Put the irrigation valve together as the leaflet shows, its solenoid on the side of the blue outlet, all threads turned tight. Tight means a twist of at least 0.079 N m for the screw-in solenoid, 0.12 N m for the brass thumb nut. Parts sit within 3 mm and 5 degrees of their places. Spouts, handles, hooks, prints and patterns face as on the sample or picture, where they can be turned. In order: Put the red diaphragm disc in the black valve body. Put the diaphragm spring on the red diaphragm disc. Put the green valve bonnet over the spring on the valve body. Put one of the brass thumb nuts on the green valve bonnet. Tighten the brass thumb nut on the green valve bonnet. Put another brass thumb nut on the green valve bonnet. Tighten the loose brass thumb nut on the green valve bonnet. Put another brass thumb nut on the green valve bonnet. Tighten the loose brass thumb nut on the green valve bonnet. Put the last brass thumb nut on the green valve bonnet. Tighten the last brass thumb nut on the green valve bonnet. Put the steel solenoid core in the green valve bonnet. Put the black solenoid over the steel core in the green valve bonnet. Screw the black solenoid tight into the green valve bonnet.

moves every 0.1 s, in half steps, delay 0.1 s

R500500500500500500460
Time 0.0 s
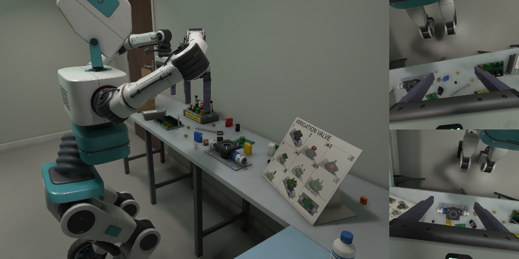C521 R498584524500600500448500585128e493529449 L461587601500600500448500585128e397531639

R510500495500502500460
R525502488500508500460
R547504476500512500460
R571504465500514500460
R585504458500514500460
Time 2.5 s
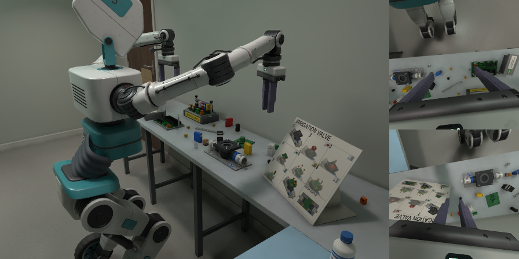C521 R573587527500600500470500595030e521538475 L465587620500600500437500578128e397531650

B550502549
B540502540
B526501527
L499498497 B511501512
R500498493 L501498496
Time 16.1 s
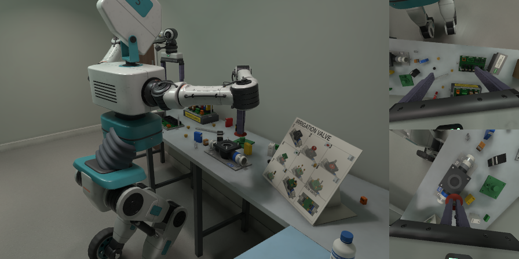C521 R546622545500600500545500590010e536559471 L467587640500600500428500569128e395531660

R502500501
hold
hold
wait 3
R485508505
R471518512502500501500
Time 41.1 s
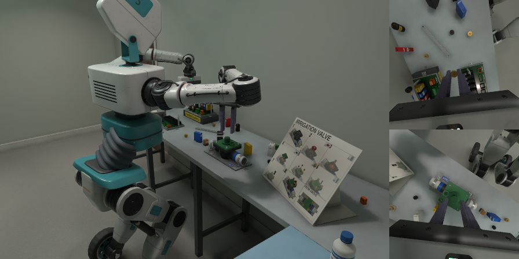C521 R533622551500600500417500556039e538557476 L490621658500600499412499453018e416545659

hold
hold
hold
B497500495
B489500481
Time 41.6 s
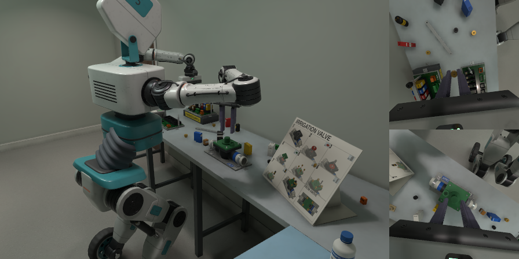C521 R532622550500600500418500557039e537557475 L491621658500600500413500451018e416545659

R499500497 B478501464
B470501450
L501498498 B466502443
R501500498 L503500499 B467502444
L500500500 B473501454
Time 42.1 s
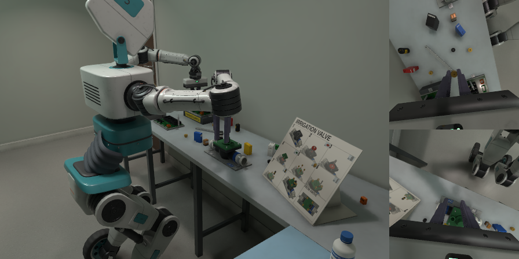C521 R520622518500600500429500571039e511557443 L499621632500600500405500468018e426545647

B483500470
R501500503 B494500487
R501500506 L499502504 B501501491
B502500481
R499500497 B501500465
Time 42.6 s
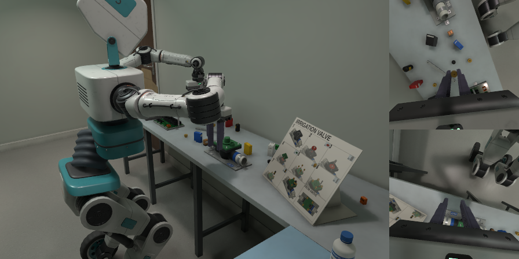C521 R515622507500600500435500576039e500557432 L504621622500600500403500476018e431545643

L501498496 B500500451
B499500441
L501500498 B499500435
B500500431
B500500429
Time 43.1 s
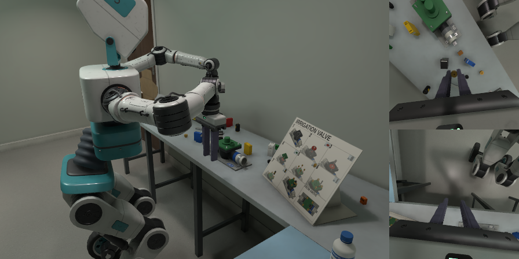C521 R506622481500600500455500589039e475557412 L522621595500600500400500499018e457545632

B500500431
B500500437
B500500446
B500500456
L499500502498500499500 B500500469
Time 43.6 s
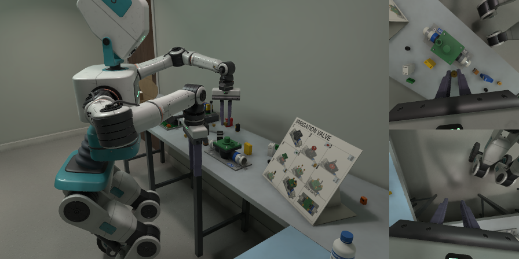C521 R493622458501600500476500597039e446557398 L534621566500600500402500522018e479545617

B500500483
R501500503 L501500503e498492499
hold
hold
hold
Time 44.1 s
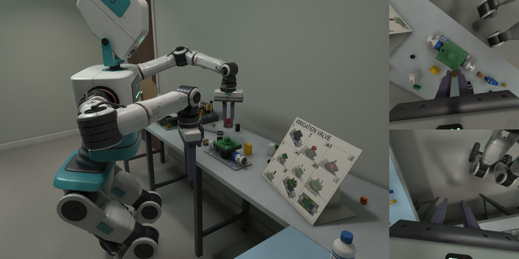C521 R491622455500600500479500598039e443557397 L535621563501600500403501525018e481544615

L503508495500488500500
L505516489500478500500
L503524492500476500500
L501524498500472500500
L500516500500444500500
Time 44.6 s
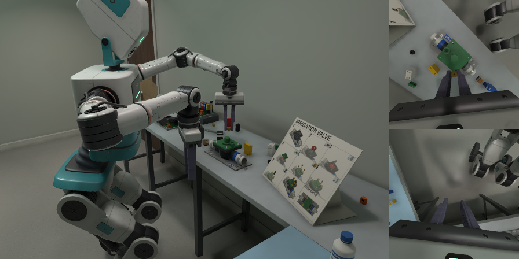C521 R491622455500600500479500598039e443557397 L536626561500600500400500506018e482546613

L501504498498412499500
L501498498498398499500
L500500500499396502500e497482491
L500500500499396502500
L500498500500396500500
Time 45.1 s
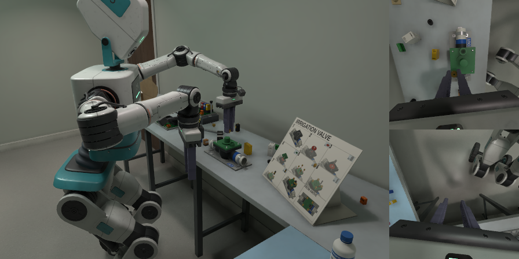C521 R491622455500600500479500598039e443557397 L536627561500600499436500423018e481543611

L499500502500396500500
L500500500500396500500
L500500500500396500500
L500498500500396500500e495478485
L500498500500396500500
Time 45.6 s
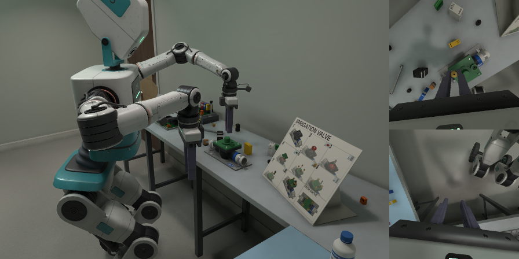C521 R491622455500600500479500598039e443557397 L536627561501600500530500405018e480538608

L500500500500396500500e499496497
L500500500500396500500
L500500500499396502500e499502502
L500498500500396500500
L500502500500396500500e499504504
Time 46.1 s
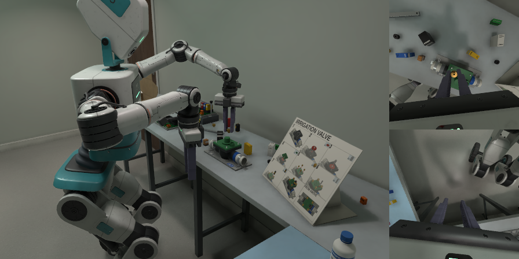C521 R490622455500600500479500598039e443557397 L536627561500600500597500474018e480537607

L500500500498396499500
L499500502499404502500
L500498500499440502500
hold
hold
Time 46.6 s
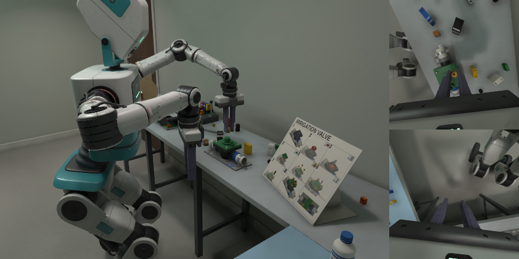C521 R491622455500600500479500598039e443557397 L536627561500600500592500540018e480536607

L500500500500500500500
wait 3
L498504503
L497510508503500499500
L495512511
L495512508500500500500
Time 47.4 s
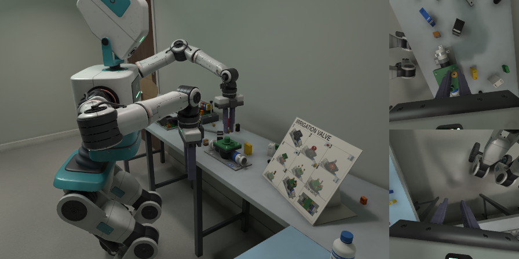C521 R491622455500600500479500598039e443557397 L535628562500600501592499540018e480536608

L498514506
L499516502
L500518500
L500518500
L500518500
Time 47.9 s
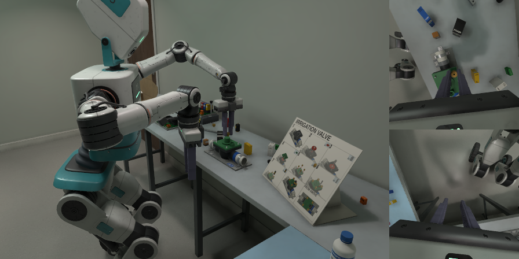C521 R491622455500600500479500598039e443557397 L535633563500600500592500540018e481538608

L500516500
L500510500
hold
hold
L500502500500544500500
L500502500500588500500
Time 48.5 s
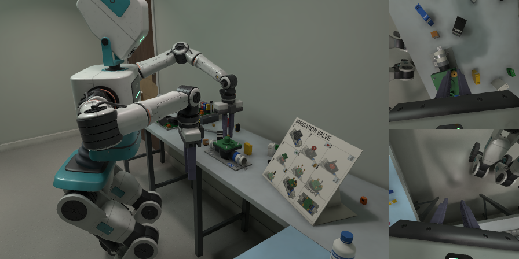C521 R490622455500600500479500598039e443557397 L535635563500600500593500536018e481540609

L500502500500602500500
L500502500500602500500
L500502500500602500500
L500502500500604500500
L500502500502604501500
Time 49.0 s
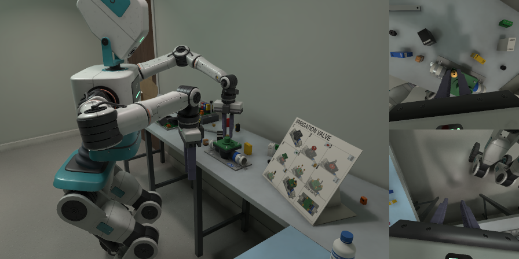C521 R490622455500600500479500598039e443557397 L535635563500600500582500443018e482545612

L500502500502604501500
L500502500500604500500
L500502500500604500500
L500502500500604500500e499506504
L500502500500602500500
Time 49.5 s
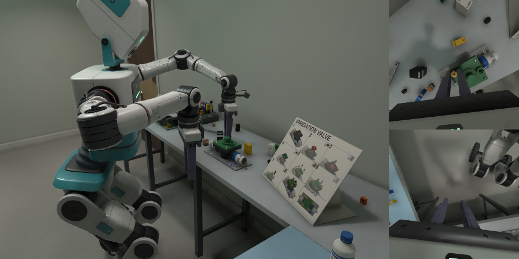C521 R490622455500600500479500598039e443557397 L535635563501600500497500400018e482549614

L500502500500602500500
L500502500500602500500
L500502500502602501500
L500502500502602501500
L500502500500604500500
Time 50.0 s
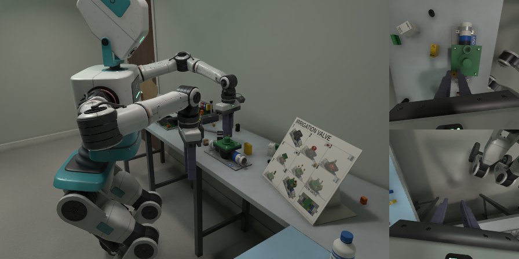C521 R490622455500600500479500598039e443557397 L535635563500600501415501447018e483552615

L500502500500604500500
L500502500500602500500e502506501
L500502500500602500500
L500502500502602501500
L500502500502602501500
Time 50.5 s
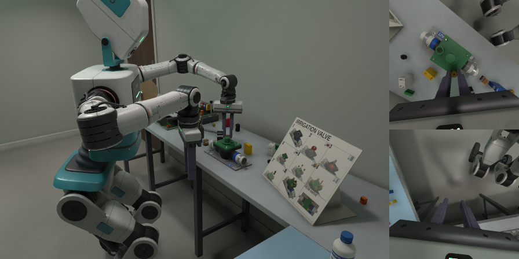C521 R491622455500600500479500598039e443557397 L535635563501600500409501542018e483555616

L500500500500602500500
L500500500500602500500
L500500500502602501500e501504498
L500500500502602501500
L500500500502604501500
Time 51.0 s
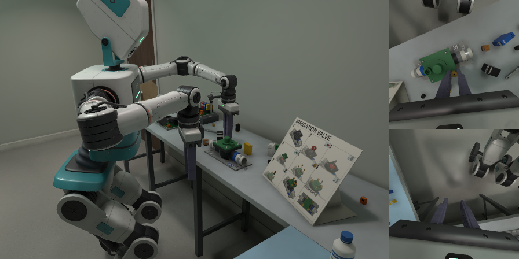C521 R490622455500600500479500598039e443557397 L535635563500600500484500599018e483557617

L500500500500596500510
L500500500500558500507
L500500500500520500500
hold
hold
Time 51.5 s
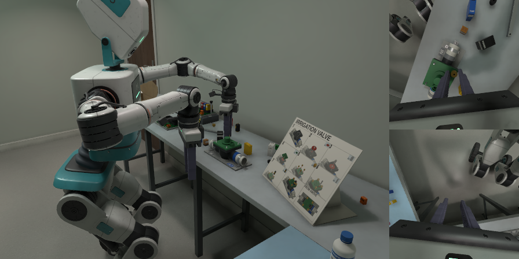C521 R490622455500600500479500598039e443557397 L535635563500600500540500592028e483558617

L500496500
L500490500
hold
hold
hold
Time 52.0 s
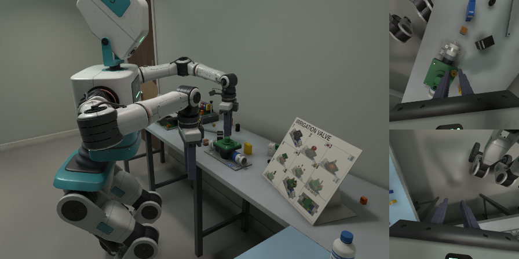C521 R490622455500600500479500598039e443557397 L535634563500600500540500592025e483558617

L500500500500454500500e499490497
L500500500500410500500
L500498500500396500500
L500500500500394500500
L500500500500394500500
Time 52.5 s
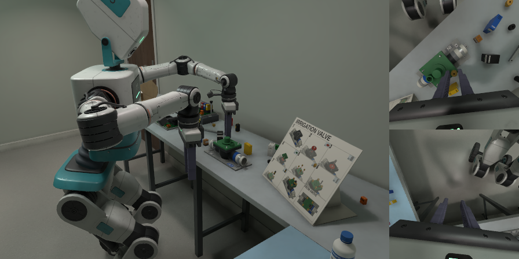C521 R490622455500600500479500598039e443557397 L535634563500600500476500597025e483556617

L500500500498396499500
L500500500498396499500e498486499
L500500500500394500500
L501500498500394500500
L500500500500394500500
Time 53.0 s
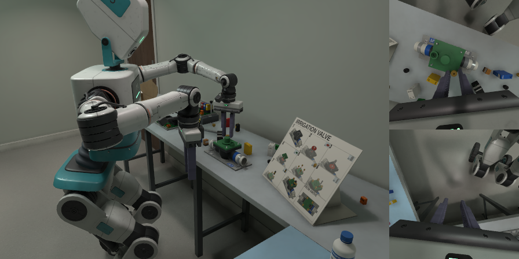C521 R490622455500600500479500598039e443557397 L535634563500600500405500531025e483553616

L499500502498394499500
L500500500498396499500
L500500500500396500500e499486494
L500500500500394500500
L500500500500394500500
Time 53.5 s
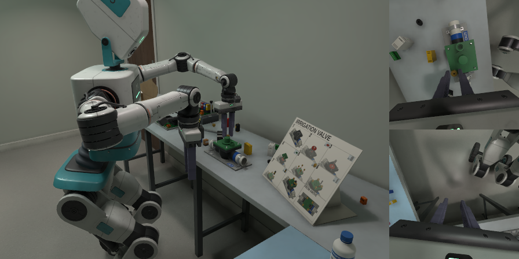C521 R491622455500600500479500598039e443557397 L535634563500600500423500436025e482550615

L500500500500394500500
L500500500500394500500
L500500500498396499500e497480493
L500500500498396499500
L500498500500394500500
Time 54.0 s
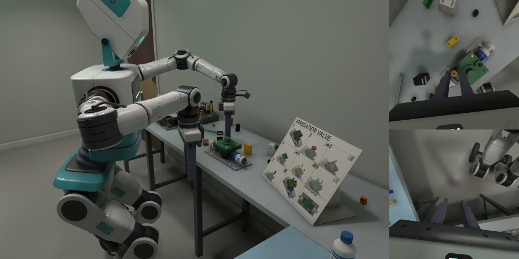C521 R490622455500600500479500598039e443557397 L535634563500600500514500401025e482546614

L500500500500394500500
L500500500500394500500
L500500500500396500500
L501500498500396500500
L500500500500394500500
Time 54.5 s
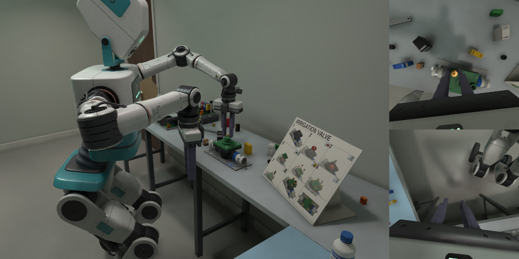C521 R490622455500600500479500598039e443557397 L535634563500600500592500460025e482543611

L500500500500394500500
L500500500500394500500e497478483
L500500500500402500500
L500498500500440500500
L499500502500480500500
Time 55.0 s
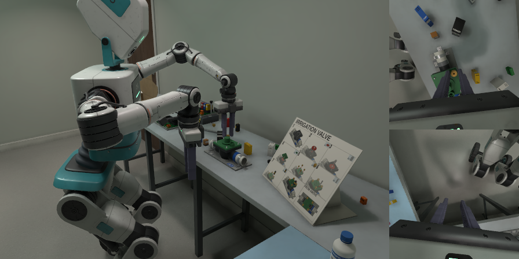C521 R491622455500600500479500598039e443557397 L535634563500600501586499551025e481538608

L500500500
L500500500500502500489
hold
L500500500500500500500
hold
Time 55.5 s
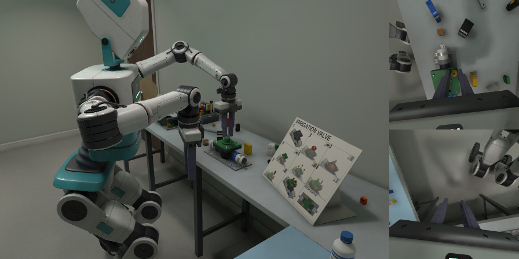C521 R490622455500600500479500598039e443557397 L535634563500600500584499554025e481538608

hold
hold
L500500500500500500495
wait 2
L500500500500546500500
L500500500500592500500
L500500500500606500500
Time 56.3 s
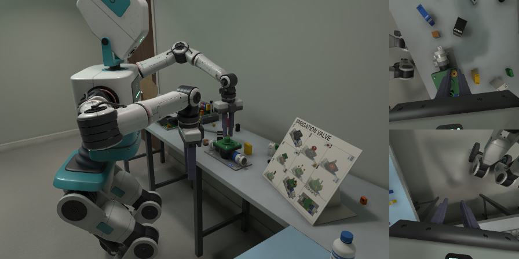C521 R491622455500600500479500598039e443557397 L535634563500600500598499522019e481540609

L500500500500608500500
L500500500500608500500
L500500500502606501500
L500500500502606501500
L500500500500608500500
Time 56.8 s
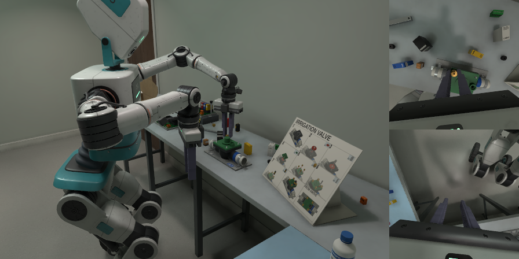C521 R491622455500600500479500598039e443557397 L535634563500600501569500428019e482545612

L500500500500608500500e500510507
L500500500500608500500
L500500500500608500500
L500500500502608501500
L500500500502606501500
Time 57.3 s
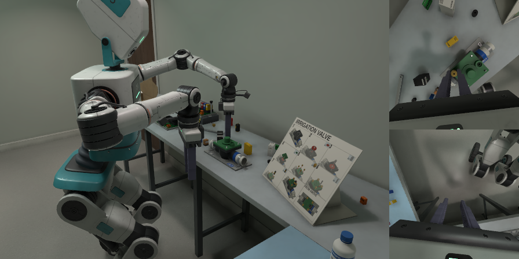C521 R491622455500600500479500598039e443557397 L535634563500600500472500404019e482549615

L500500500500606500500
L500500500500608500500e499506504
L500500500500608500500
L500500500502608501500
L500500500502608501500
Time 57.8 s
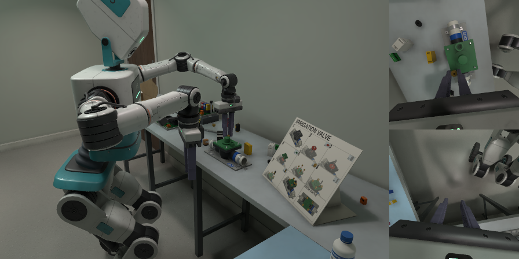C521 R491622455500600500479500598039e443557397 L535634563500600500403500474019e483552616

L500500500500608500500
L500500500500606500500
L500500500500606500500e502506501
L500500500500608500500
L500500500502608501500
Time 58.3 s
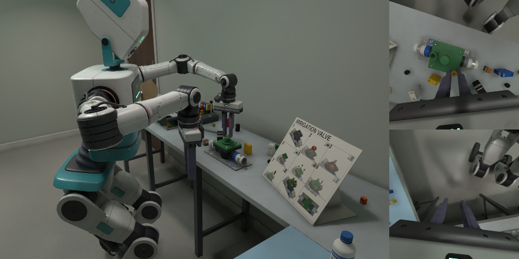C521 R491622455500600500479500598039e443557397 L535634563501600500429500570019e483555617

L500500500502608501500
L500500500502608501500
L500500500500608500500e499500502
L500500500500608500500
L500500500502600501510
